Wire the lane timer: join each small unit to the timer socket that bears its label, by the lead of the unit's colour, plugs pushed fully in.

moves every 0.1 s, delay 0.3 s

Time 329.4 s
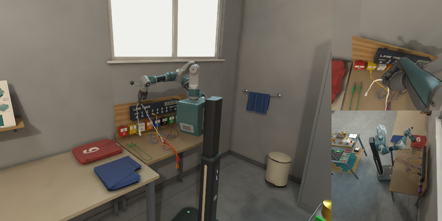C516 R444598652483598497483500598000t515540625i522547624m508548625r490543556l478542551e530543667

R491520509
R492520509
R492519509500499501500
R494515507
R496509504
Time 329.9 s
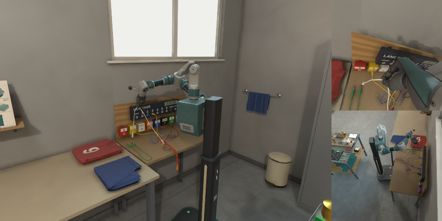C516 R439608657483598496482501598000t515540625i522547624m508548625r490543556l478542551e527550669

hold
R500500498
hold
hold
hold
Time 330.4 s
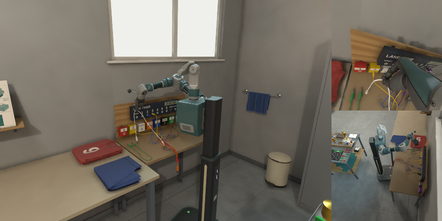C516 R437613660482598496481500598000t515540625i522547624m508548625r490543556l478542551e526552670

hold
hold
hold
hold
hold
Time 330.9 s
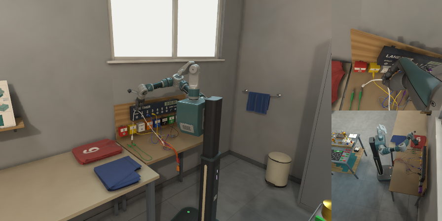C516 R437613660482598496481500598000t515540625i522547624m508548625r490543556l478542551e526552670

hold
hold
hold
hold
hold
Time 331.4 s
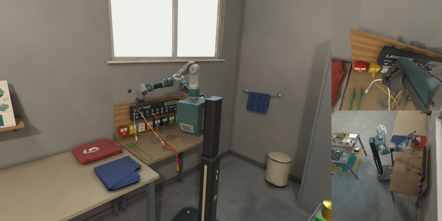C516 R437613660482598496481500598000t515540625i522547624m508548625r490543556l478542551e526552670

hold
hold
hold
hold
hold
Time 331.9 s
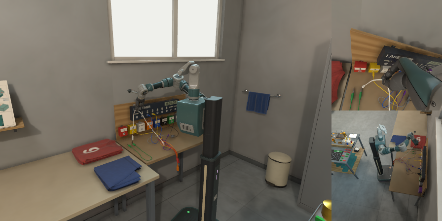C516 R437613660482598496481500598000t515540625i522547624m508548625r490543556l478542551e526552670

hold
hold
hold
hold
hold
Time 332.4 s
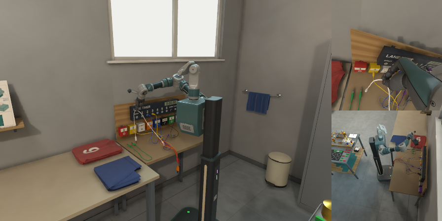C516 R437613660482598496481500598000t515540625i522547624m508548625r490543556l478542551e526552670

hold
hold
hold
hold
hold
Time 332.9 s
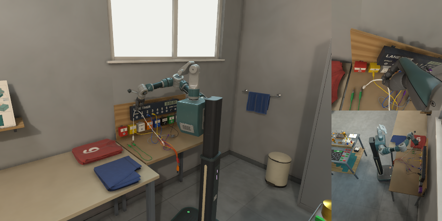C516 R437613660482598496481500598000t515540625i522547624m508548625r490543556l478542551e526552670

hold
hold
hold
hold
hold
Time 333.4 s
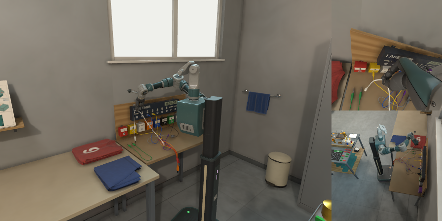C516 R437613660482598496481500598000t515540625i522547624m508548625r490543556l478542551e526552670

hold
hold
hold
hold
hold
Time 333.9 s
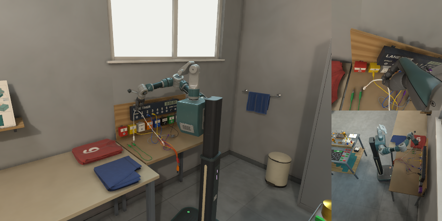C516 R437613660482598496481500598000t515540625i522547624m508548625r490543556l478542551e526552670

hold
hold
hold
hold
hold
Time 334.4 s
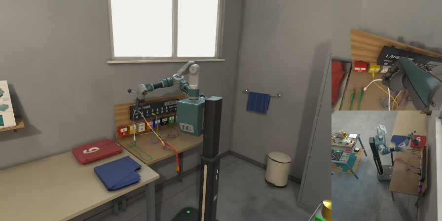C516 R437613660482598496481500598000t515540625i522547624m508548625r490543556l478542551e526552670

hold
hold
hold
hold
hold
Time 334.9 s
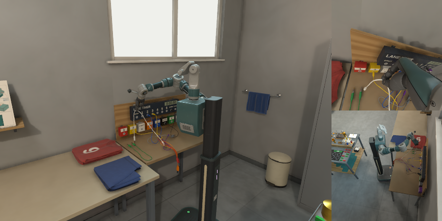C516 R437613660482598496481500598000t515540625i522547624m508548625r490543556l478542551e526552670

hold
hold
hold
hold
hold
